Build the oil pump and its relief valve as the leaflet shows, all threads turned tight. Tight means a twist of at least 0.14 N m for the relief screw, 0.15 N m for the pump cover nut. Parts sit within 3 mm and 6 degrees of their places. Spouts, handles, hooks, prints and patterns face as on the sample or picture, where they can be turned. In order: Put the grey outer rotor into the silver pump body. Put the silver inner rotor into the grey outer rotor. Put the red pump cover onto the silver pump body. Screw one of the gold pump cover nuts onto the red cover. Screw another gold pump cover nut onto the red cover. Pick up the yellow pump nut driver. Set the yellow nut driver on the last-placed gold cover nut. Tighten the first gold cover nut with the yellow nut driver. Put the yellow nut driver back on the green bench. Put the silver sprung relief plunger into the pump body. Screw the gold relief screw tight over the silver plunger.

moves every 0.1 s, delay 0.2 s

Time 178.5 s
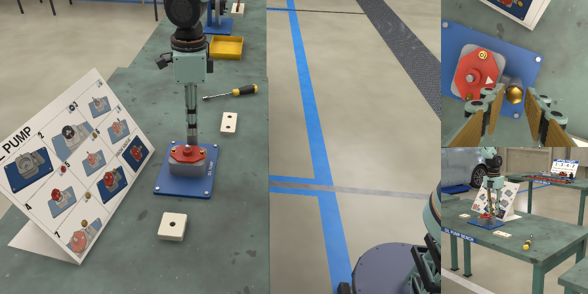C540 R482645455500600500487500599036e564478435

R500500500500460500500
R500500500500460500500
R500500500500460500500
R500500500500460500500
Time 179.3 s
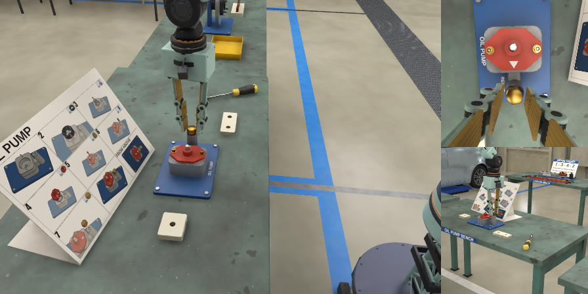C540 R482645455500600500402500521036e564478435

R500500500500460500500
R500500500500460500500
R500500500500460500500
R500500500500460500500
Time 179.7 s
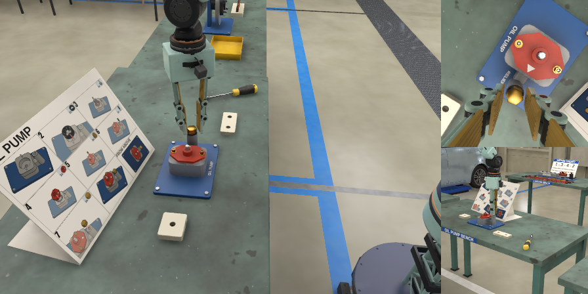C540 R482645455500600500408500461036e563478435

R500500500500461500500
R500500500500460500500
R500500500500460500500
R500500500500461500500
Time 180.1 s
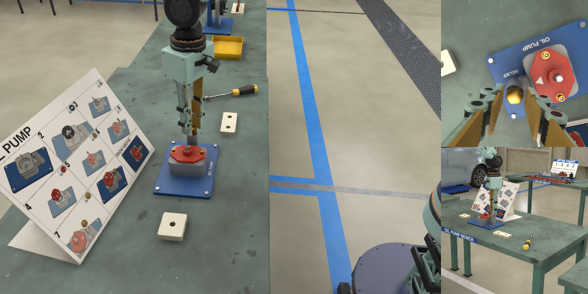C540 R482645455500600500448500415036e563478435

R500500500500460500500
R500500500500460500500
R500500500500460500500
R500500500500460500500
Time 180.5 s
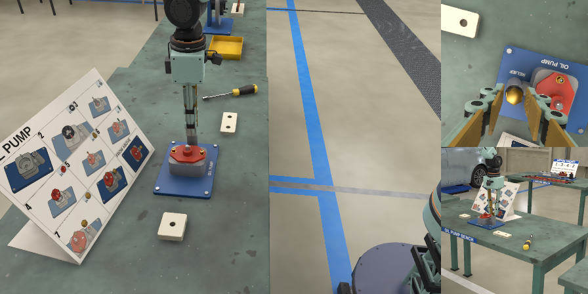C540 R482645455500600500507500400036e564478435

R500500500500460500500
R500500500500461500500
R500500500500461500500
R500500500500460500500
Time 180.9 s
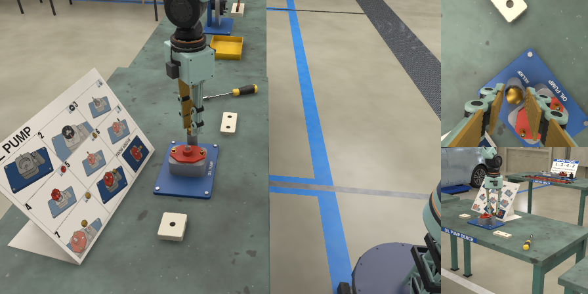C540 R482645455500600500564500423036e564478435

R500500500500460500500
R500500500500460500500
R500500500500460500500
R500500500500460500500
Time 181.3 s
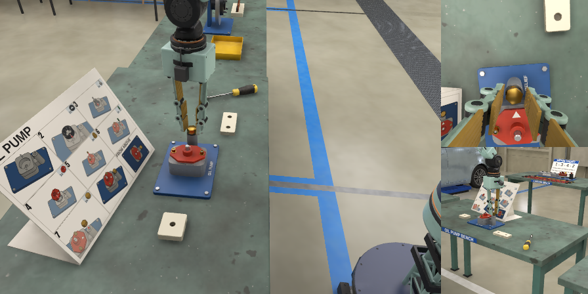C540 R482645455500600500597500474036e564478435

R500500500500461500500
R500500500500461500500
R500500500500466500500
R500500500500482500500
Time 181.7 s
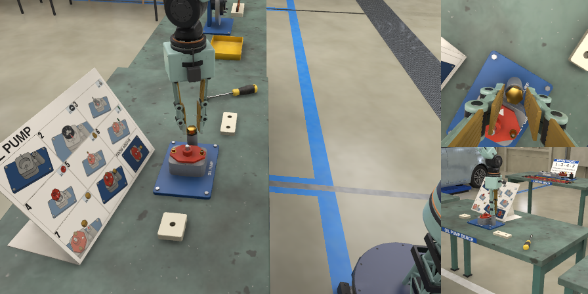C540 R482645455500600500594500535036e564478435

hold
hold
hold
R500500500500501500485
hold
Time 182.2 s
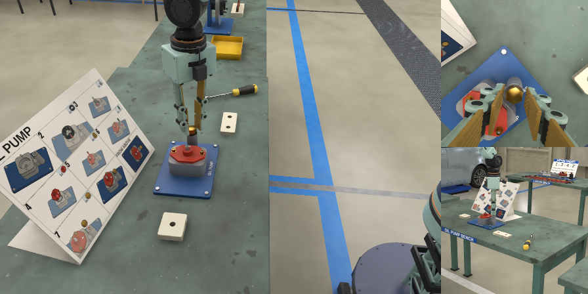C540 R482645455500600500583500556036e564478435

hold
hold
hold
hold
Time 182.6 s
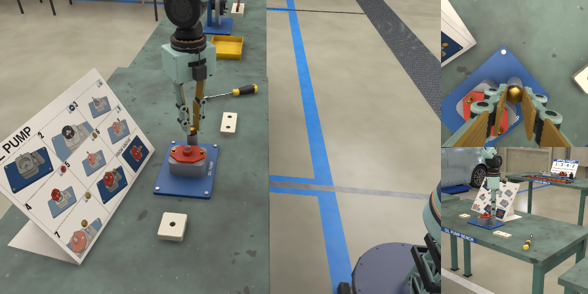C540 R482645455500600500583500556025e564478435

R500500500500506500495
R500500500500522500500
R500500500500535500500
R500500501500539500500
R500500501500540500500
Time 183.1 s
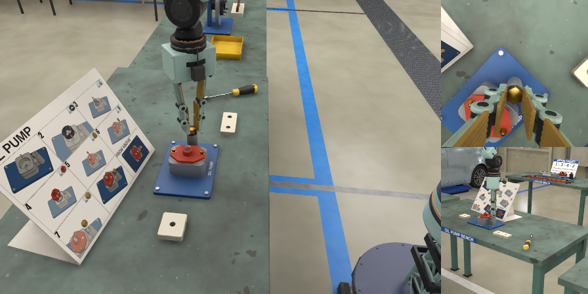C540 R482645455500600500591500542025e564478435

R500500501500540500500
R500500500500540500500
R500500500500540500500
R501500500500540500500
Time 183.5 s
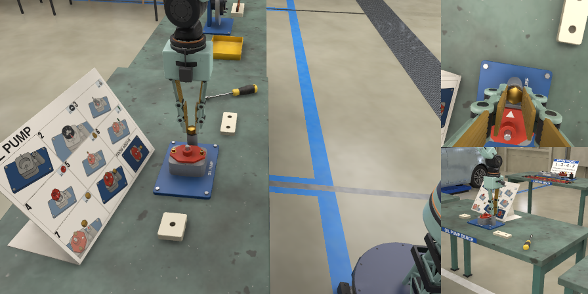C540 R482645455500600500598500482025e564478435

R501500501500540500500
R501500501500540500500
R501500501500540500500
R501500500500540500500
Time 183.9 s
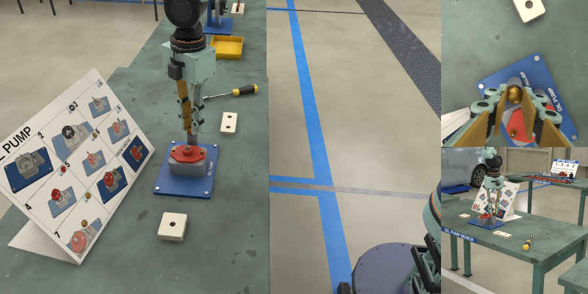C540 R482645455500600500570500428025e564478435

R501500500500540500500
R501500500500540500500
R501500500500540500500
R501500500500540500500
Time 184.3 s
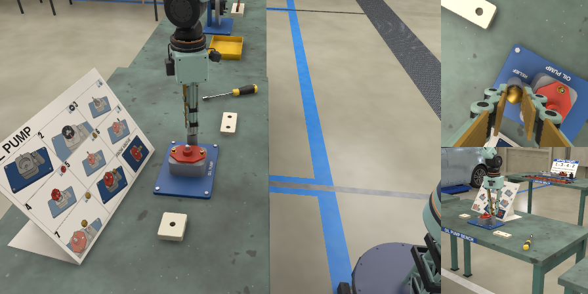C540 R481645455500600500522500403025e564478435

R501500500500540500500
R501500500500540500500
R501500500500539500500
R501500500500539500500
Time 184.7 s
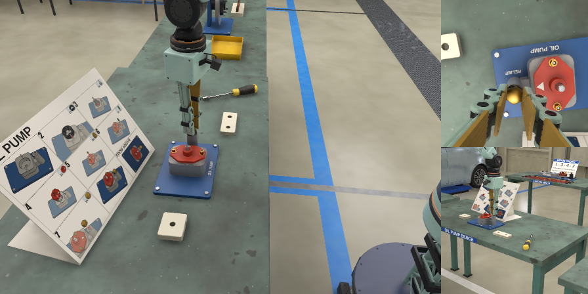C540 R481645455500600500454500411025e564478435

R501500500500540500500
R501500500500540500500
R500500500500539500500
R500500500500540500500
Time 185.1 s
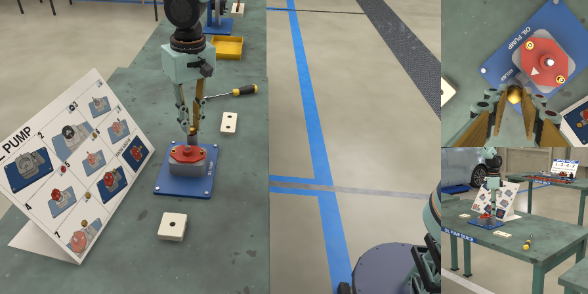C540 R482645455500600500411500454025e563478435

R500500500500540500500
R500500500500540500500
R500500500500540500500
R500500500500540501500
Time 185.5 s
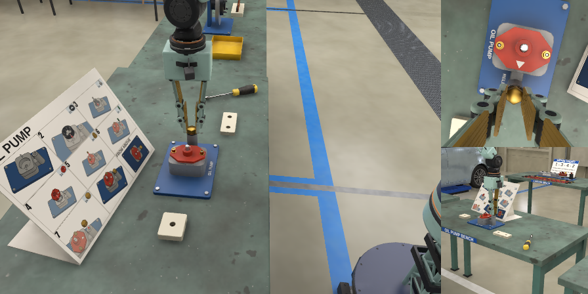C540 R482646455500600500401500514025e563478435

R500500500500540500500
R500500500500540500500
R500500500500540500500
R500500500500539501500
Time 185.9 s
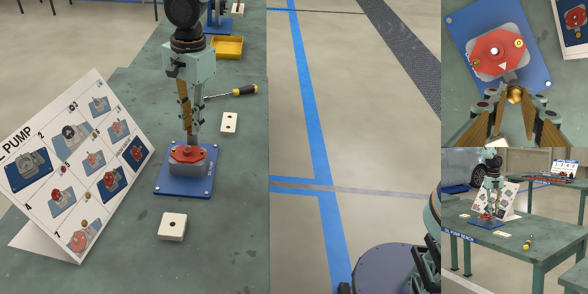C540 R482646455500600500427500569025e563479435

R500500500500540500500
R500500500500531500500
R500500500500514500500
hold
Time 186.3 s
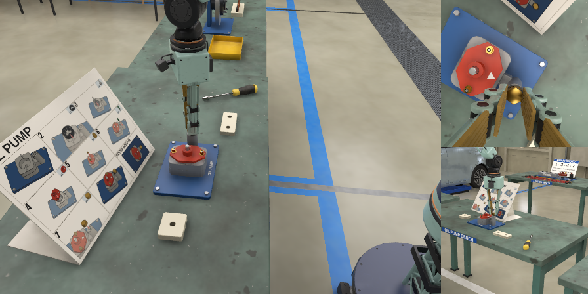C540 R482646455500600500481500598025e563479435

hold
R500500500500500500511
hold
hold
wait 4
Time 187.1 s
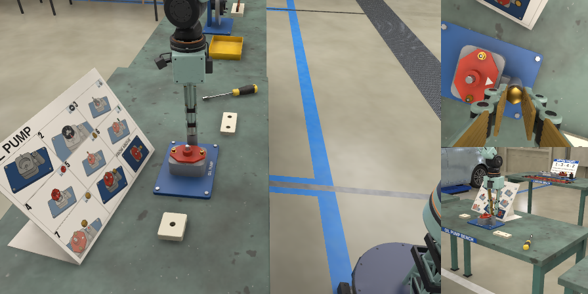C540 R482646455500600500493500600025e563478435

hold
R500500500500497500500
R500500500500483500500
R500500500500467500500
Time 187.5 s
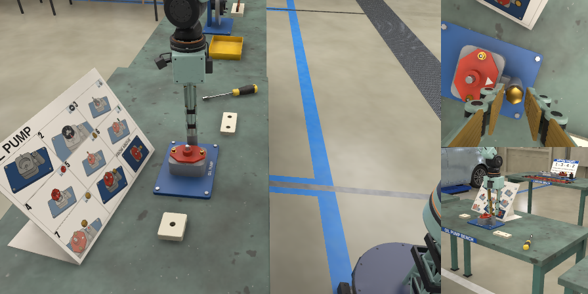C540 R482646455500600500493500600036e563478435

R500500500500461500500
R500500500500460500500
R500500500500460500500
R500500500500460500500
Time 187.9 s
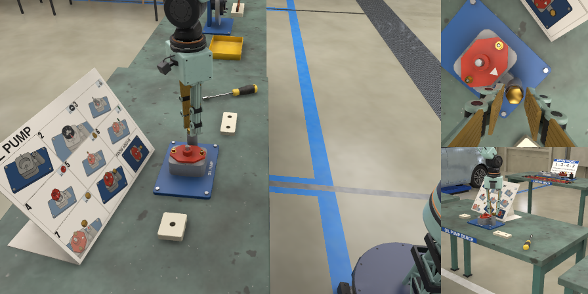C540 R482646455500600500453500588036e563478435

R500500500500460500500
R500500500500461500500
R500500500500461500500
R500500500500460500500
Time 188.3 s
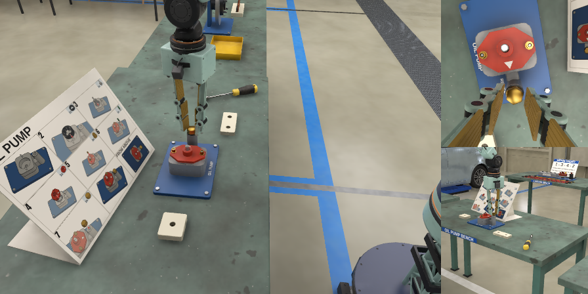C540 R482646455500600500407500538036e563478435

R500500500500460500500
R500500500500460500500
R500500500500460500500
R500500500500460499500
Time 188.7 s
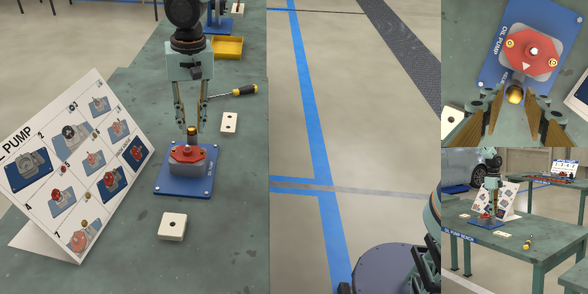C540 R482646455500600500401500485036e564478435

R500500500500460499500
R500501500500461500500
R500500500500461500500
R500500500500460500500
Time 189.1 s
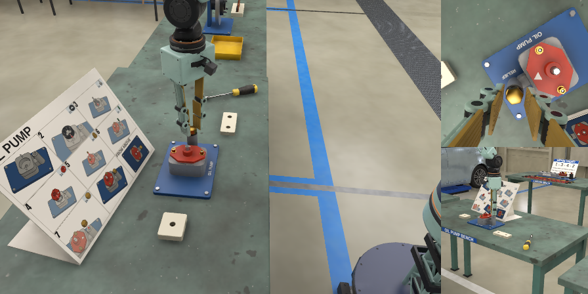C540 R482646455500600500434500425036e563479435

R500500500500460500500
R500500501500460500500
R500500500500460500500
R500500500500460500500
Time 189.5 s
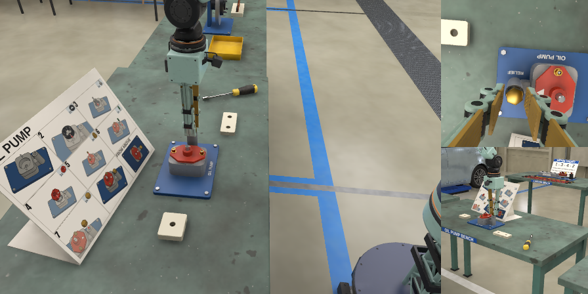C540 R482646455500600500482500402036e563478435

R500500500500461500500
R500500500500461500500
R500500500500460500500
R500500500500460500500
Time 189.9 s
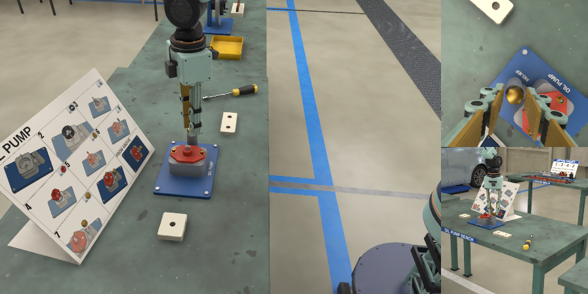C540 R482646455500600500549500413036e563478435

R500500500500460500500
R500500500500460500500
R500500500500460500500
R500500500500460500500
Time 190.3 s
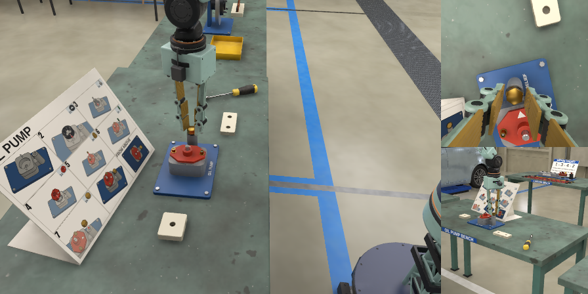C540 R482646455500600500587500451036e563478435

R500500500500460500500
R500500500500461500500
R500500500500460500500
R500500500500465500500
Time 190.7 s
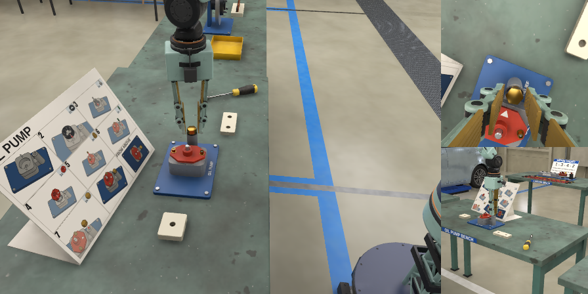C540 R482646455500600500599500511036e563478435

R500500500500481500500
hold
hold
R500500500500501500485
